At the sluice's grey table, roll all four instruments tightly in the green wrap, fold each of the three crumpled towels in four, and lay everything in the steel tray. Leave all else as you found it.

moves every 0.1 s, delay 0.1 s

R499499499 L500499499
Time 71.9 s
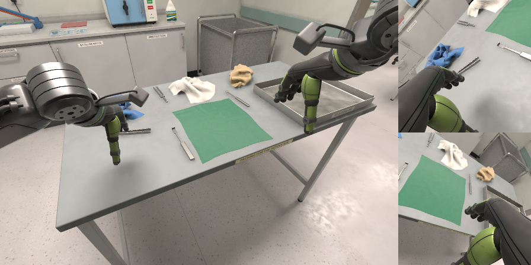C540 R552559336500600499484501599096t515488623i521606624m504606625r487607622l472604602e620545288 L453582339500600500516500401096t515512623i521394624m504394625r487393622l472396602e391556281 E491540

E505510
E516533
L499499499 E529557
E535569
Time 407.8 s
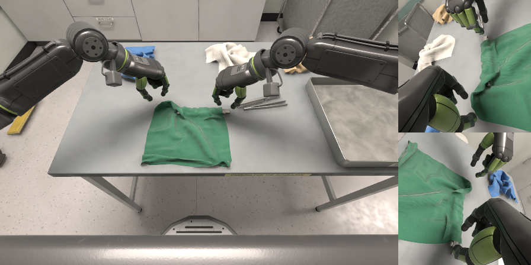C558 R522612343500600500403500526015t515526624i515568625m506543574r490540566l479539560e609553298 L471610351500600500411500454015t515474624i515433625m507456574r490460566l479461559e395574291 E500558

R488511498500488500500e486510510 L521512504500494500500
R490511498500491500500e490508507 L517512503501495500500
R493512498500494500500e492508505 L511512502501497500500
R496511498500496500500e493507504 L506511501
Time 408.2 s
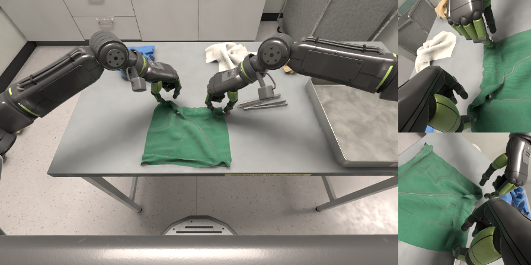C558 R517617342500600500401500511015t515526624i515568625m506543574r490540566l479539560e604556301 L479615353500600500415500447015t515474624i515433625m507456574r490460566l479461559e400576295 E500558

R497510499 L504510500
R499511499 L502511498
R500509499 L501509499
R500506499 L500506499
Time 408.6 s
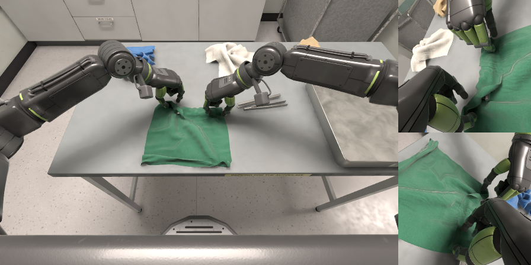C558 R516622342500600500400500508015t515526624i515568625m506543574r490540566l479539560e603559302 L481620353500600500415500447015t515474624i515433625m507456574r490460566l479461559e402579295 E500558

R500503499 L500503499
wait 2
L500499499
hold
Rt500505500i500496500 Lt500495500i500505500
hold
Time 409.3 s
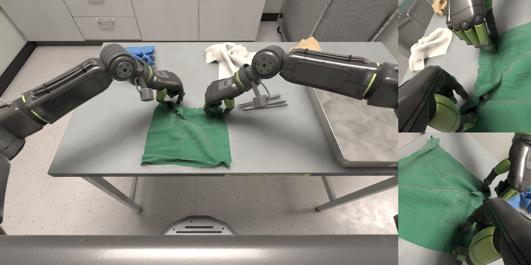C558 R516624342500600500400500508015t515526624i515568625m506543574r490540566l479539560e602561302 L481622354500600500415500447015t515474624i515433625m507456574r490460566l479461559e402580294 E500558

Ri500496500 Li500505500
Rt500504500i500495500 Lt500496500i501505500
Rt500504500 Lt500496500i501505500
Ri500495500 Lt500496500i501505500
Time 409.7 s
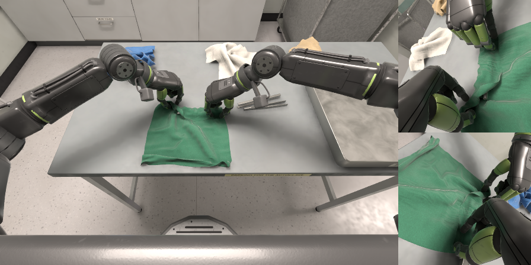C558 R516624342500600500400500508007t515531624i516563625m506543574r490540566l479539560e602561302 L481622354500600500415500447007t515469624i515438625m507456574r490460566l479461559e402580294 E500558

Rt499504500i500495500 Lt500496500i500505500
Rt499504500i500495500 Lt500496500i500505500
Rt500504500i501495500 Lt500496500i500505500
Rt500505500i501494500 Lt500495500i501506500
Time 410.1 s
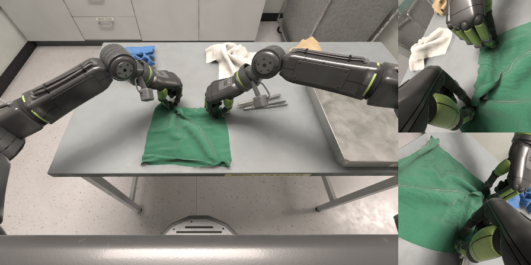C558 R516624342500600500400500508000t515536624i516557626m506543574r490540566l479539560e602561302 L481622354500600500415500447000t515464624i516444626m507456574r490460566l479461559e402580294 E500558

Rt500505500i501495500 Lt500495500i501506499
Rt500505500i501494499 Lt500495500i501506498
Rt500506500i501494498 Lt500493499
Lt500492498i501506498
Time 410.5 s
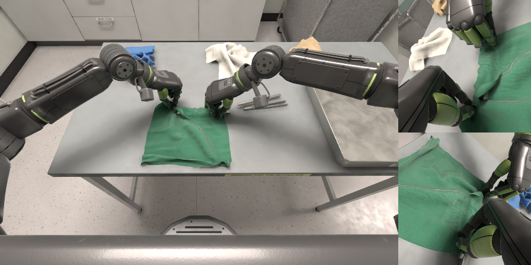C558 R516624342500600500400500508000t515540625i517553626m506543574r490540566l479539560e602561302 L481622354500600500415500447000t515462625i517448626m507456574r490460566l479461559e402580294 E500558

Rt500507499 Lt502483493i503517493m500500498r500500498l500500498
Rt502512495i502488496m500500499r500500499l500500499 Lt503473487i505527487m500500497r500500497
Rt503522490i504476489m500500497r500500497l500500497 Lt504470485i506530484m500500497l501500497
Rt504531485i506468483 Lm500500497r500500497
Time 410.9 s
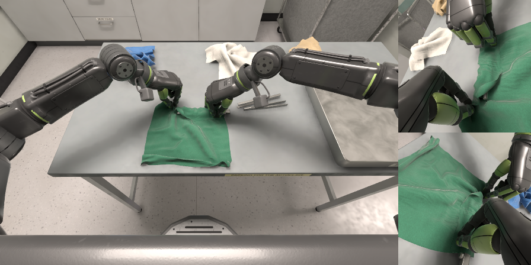C558 R516624342500600500400500508000t515543625i517553626m506543574r490540566l479539560e602561302 L481622354500600500415500447000t515461625i517448626m507456572r490460565l479461558e402580294 E500558

Rm500500497r500500497l501500497 Lm500500497r500500497l501499497
Rm500500497r500500497l501501497 Li506529485m500500497r500500497
Rm500500497 Lm500500497r500500497l500500498
Rm500500497r500500497l500500498 Lm500500497r500500497l500500498
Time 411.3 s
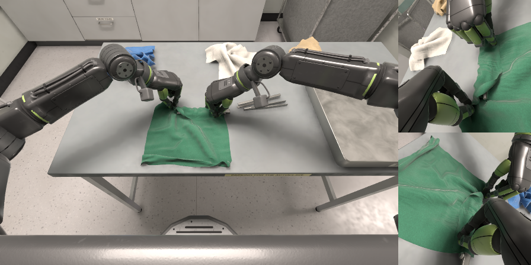C558 R516624342500600500400500508000t512544624i517551625m506543570r490540562l479539556e602561302 L481622354500600500415500447000t516461625i517448626m507456568r490460561l479460555e402580294 E500558

Rm500500497r500500497l500500498 Lm500500497l500500498
Rm500500497l500500498 Lm500500497r500499498l500499498
Rm500500497r500501498l500501498
Rm500500497l500501498 Lm500499498r500499499l500499499
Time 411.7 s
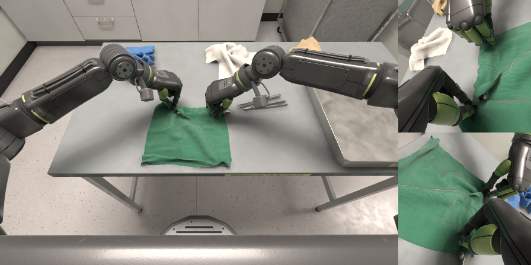C558 R516624342500600500400500508000t511544624i517551625m506543566r491540559l479540553e602561302 L481622354500600500415500447000t516461625i517449626m507456565r490460558l479460552e402580294 E500558

Rm500501498 Lr499499499l500499499
Rm500501498r499501499l500501499
Rm500501499 Lr499499499
Rr499501499 Lr500499499
Rr500502499
Lr500499499
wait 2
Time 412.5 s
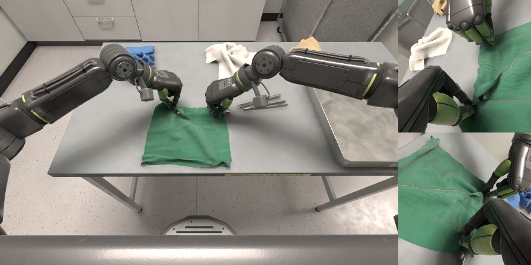C558 R516624342500600500400500508000t511544624i517551625m506545563r490543556l478542551e602561302 L481622354500600500415500447000t516461625i517449626m507455563r490458556l478459551e402580294 E500558

R500497500 L499497500
R500495502 L498495502
R500491504 L497491504
R501487505t506522491i504477489 L497488506
R501485508t506524490i505475488 L496486508
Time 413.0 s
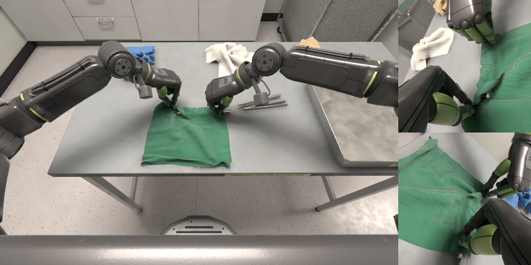C558 R516622343500600500400500508000t511544624i517551625m506545563r490543556l478542551e602560302 L480620355500600500415500447000t516461625i517449626m507455563r490457556l478458551e402579295 E500558

R501485511500501500500t506527488i505473486 L494485509500501500500
R501487514500502500500t507530486i506470484 L493486510
R502489516501503500500t505512495i502488495m500500501 L492487510500502500500
R502490516501504500500t505511496m500500502r500499502l500499502 L493489510500503500500
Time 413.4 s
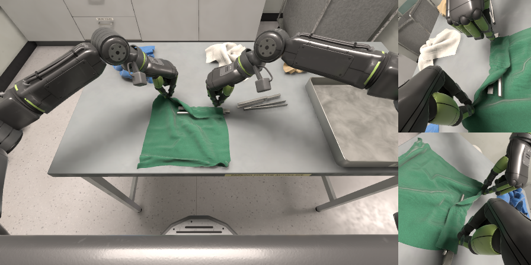C558 R517616348500600500400500510000t511544624i517551625m506545563r490543556l478542551e601558304 L477614359500600500415500448000t516461625i517449626m507455563r490457556l478459551e402577297 E500558

R502491516500504500500t505512495m500499503r500499503 L493490510500503500500
R501492516500503500500t504516493i503484493m500500499r500501499l500500499e492496505 L493491509500502500500
R501493514500502500500t503511495i502489496m500500497r500501498e492496505 L494492507500502500500
R501495509500502500500t503503498i502497499e495498503 L496494504
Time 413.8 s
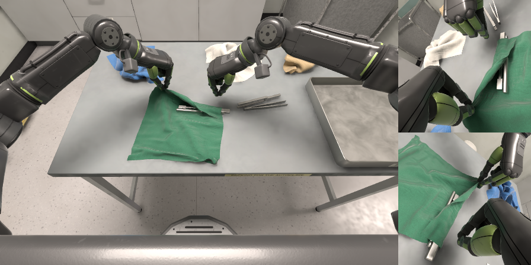C558 R518613356500600500401500515000t512543624i517551625m506544565r490542558l478541552e598557305 L474611364500600500413500451000t516461625i517449626m507455563r490457556l478459551e403574298 E500558

R501497504m500501500l501500500e497499502 L497496502
R501498501i501497499m500500503r500499502l501500502
Rt501504499m500500504r500499503l501499503
Rm500499504r500499503
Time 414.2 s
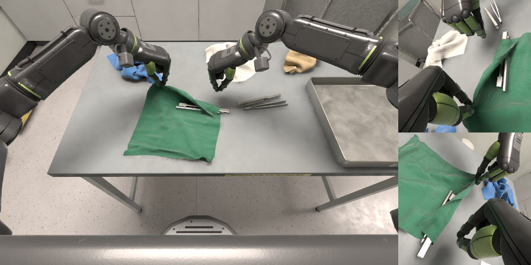C558 R518611359500600500401500517000t513542624i518552626m506545563r490543556l478541551e597555306 L473609365500600500412500452000t516461625i517449626m507455563r490457556l478459551e404573299 E500558

Rr500499502l500499502 L500499499500501500500
hold
R500499499t501503498m500500501r500500501l500500501
hold
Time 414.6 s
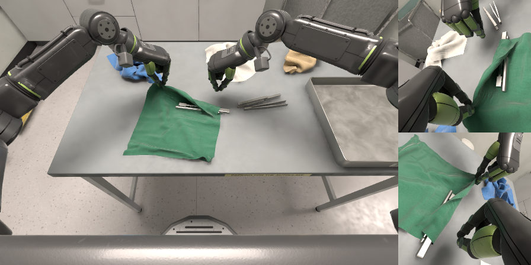C558 R518611359500600500401500517000t513542624i518552626m506544567r490541560l478540554e597555306 L473609365500600500412500453000t516461625i517449626m507455563r490457556l478459551e404573299 E500558

R499499496500501500500
R497499491500502500500
R495500484501505500500
R493501477500507500500
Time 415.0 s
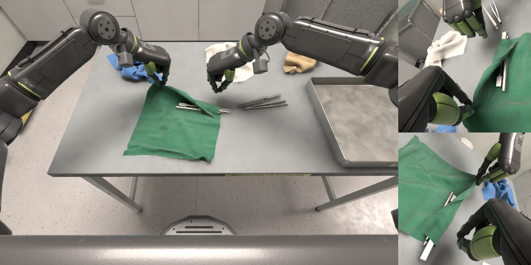C558 R517611356500600500402500519000t513541623i518552626m506544568r490542560l478540554e597555306 L473609365500600500412500453000t516461625i517449626m507455563r490457556l478459551e404573299 E500558

R491502473500507500500 L500498499
R491503472500506500500
R491506474500504500500
R492508479500503500500e502497499
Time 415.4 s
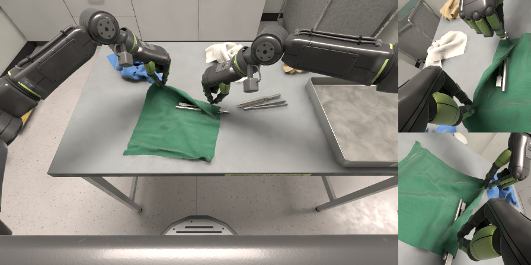C558 R513613345500600500404500529000t513541623i518552626m506544568r490542560l478540554e602553303 L473609365500600500412500453000t516461625i517449626m507455563r490457556l478459551e404573299 E500558

R493509483 Le500497501
R494510487
R495511491
R497511494
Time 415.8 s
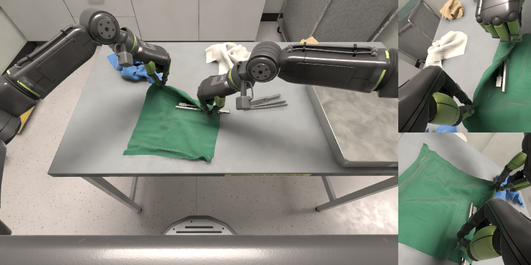C558 R510618339500600500405500531000t513541623i518552626m506544568r490542560l478540554e602553303 L473609365500600500412500453000t516461625i517449626m507455563r490457556l478459551e404573299 E500558

R499509497
R500508498
R501506499
R501503500
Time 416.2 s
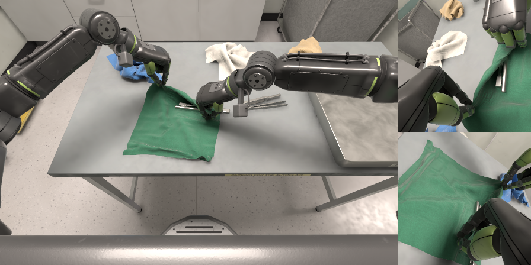C558 R510622338500600500405500530000t513541623i518552626m506544568r490542560l478540554e601555303 L473609365500600500412500453000t516461625i517449626m507455563r490457556l478459551e404573299 E500558

R500501500
Rt502513497i502488495
Rt504524492i504478489
Rt505530488i505472485m500500498r499500498l500501499
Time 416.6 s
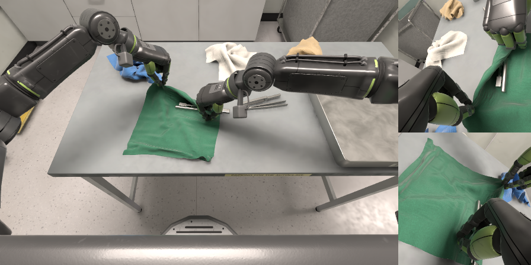C558 R510623338500600500405500530000t513542623i520550625m506544568r490542560l478540554e601556304 L473609365500600500412500453000t516461625i517449626m507455563r490457556l478459551e404573299 E500558

Ri504473485m500500497r500501497l500501498
R501499500
R501499501t510522490i504482489m500500497r500501498l500501498 L500499500
R501498504i503486492m500500497r500501498
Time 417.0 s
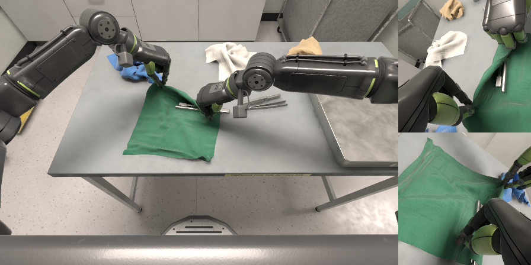C558 R510623339500600500405500531000t508552621i519538620m506545566r490542558l478541553e601556304 L473609365500600500412500453000t516461625i517449626m507455563r490457556l478459551e404573299 E500558

R501498506t509520491 L501499501
R502497508t509521491i503485491 L501499501
R502496508i503484490l501500499 L500500502
R502495509 L500500502
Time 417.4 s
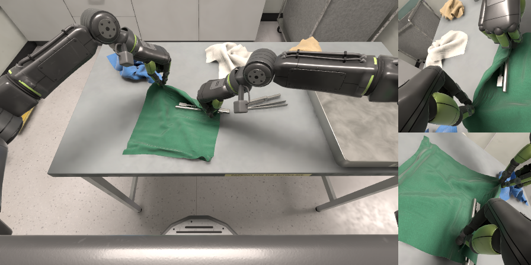C558 R511622342500600500405500531000t508552621i519539621m506546565r490543556l478542551e601556304 L473609366500600500412500453000t516461625i517449626m507455563r490457556l478459551e404573299 E500558

R502495509i504483490 L500500503
R502495509 L500500504
R502496508 L501501505501499500500
R503497509t510522490i504483489 L501503507
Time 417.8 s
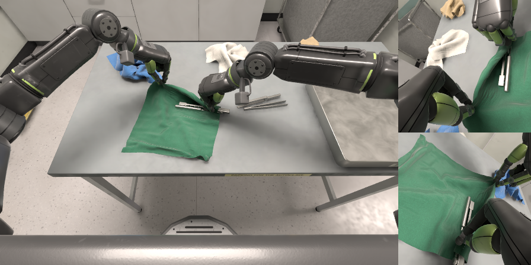C558 R511621346500600500405500530000t508551622i519539621m506546565r490543556l478542551e600556304 L473610368500600500412500453000t516461625i517449626m507455563r490457556l478459551e405573300 E500558

R503498509 L500504508500498501500
R504498509 L500504508
R504499509 L500504508500499500500
R503501509 L500505507500498500500
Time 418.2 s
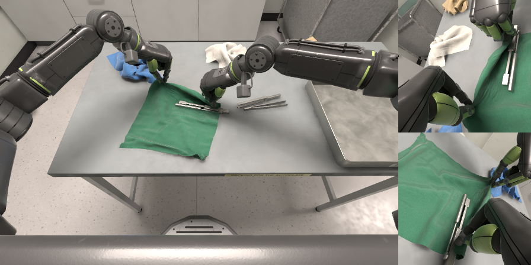C558 R513620350500600500405500530000t508551622i519538620m506546565r490543556l478542551e599557305 L473612372500600500413500451000t516461625i517449626m507455563r490457556l478459551e408573302 E500558

R503502509 L500506506
R503503508 L500506505501498500500
R503504508 L500507504
R503504508 L500507503500498500500
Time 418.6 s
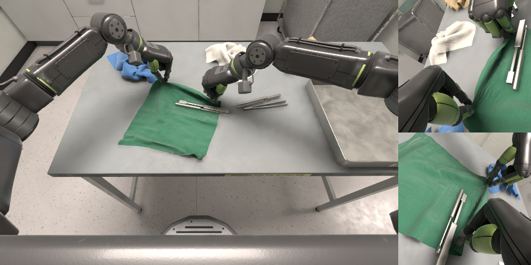C558 R514621355500600500405500530000t508551622i519538620m506546565r490543556l478542551e598558305 L473615375500600500414500448000t516461625i517449626m507455563r490457556l478459551e410574302 E500558

R503504508 L500507502
R503503508e495500503 L500506500500499500500
R502501509 L501506498
R502499509 L501505497
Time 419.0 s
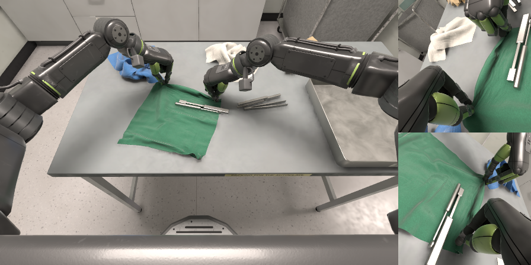C558 R515623359500600500405500530000t508551622i519538620m506546565r490543556l478542551e596559306 L473618376500600500415500447000t516461625i517449626m507455563r490457556l478459551e411575302 E500558

R502500509 L501505497
R503499509 L501505497
R503497509 L501505496
R503493507 L501504496
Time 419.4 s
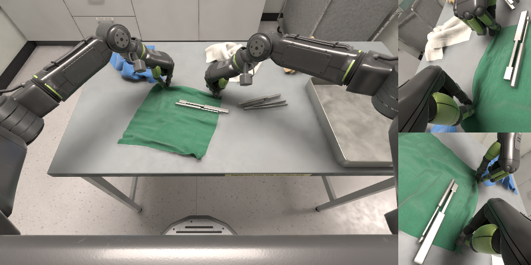C558 R516623363500600500405500530000t508551622i519538620m506546565r490543556l478542551e594560307 L473621375500600500415500447000t516461625i517449626m507455563r490457556l478459551e411577302 E500558

R503488505
R502484503 L500500498
R503482502
R502485501
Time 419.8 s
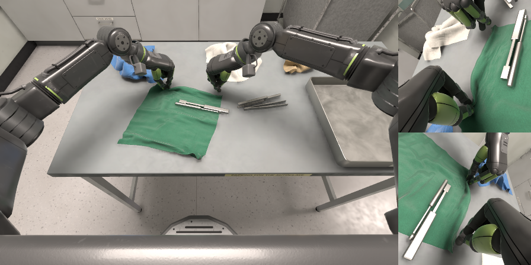C558 R517618366500600500405500530000t508551622i519538620m506546565r490543556l478542551e593558308 L473622374500600500415500447000t515461625i517448626m507455563r490457556l478458551e410578301 E500558

R501490500t507491502i498514505m500498501r500499503l500499503 L500499499
R501494499i498514506m500497504r500498505l500498505
Rt507496501i500508503m500498504r500498505
R500499499t506497502i500507503 Lt503470486
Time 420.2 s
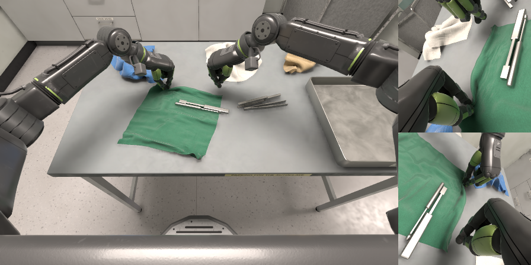C558 R518615366500600500405500530000t508550621i519541622m506544567r490542560l478540554e594557308 L473622374500600500415500447000t515461625i517448626m507455563r490457556l478459551e410578301 E500558

Rt506497502
Ri500507503r499500500l501500500
Rt505497501
Rt504496501i501507503r500500499 Lt503471486i506529485
R502497499t504490502i501512505m500500502r500500501l500500501 L500499498t502482492i503518492m500501503r500501502l500501501
R504495498t503480503i500522506m500499504r500500502l500499502 Lt500501498i500498499m500502507r500501504l501502505
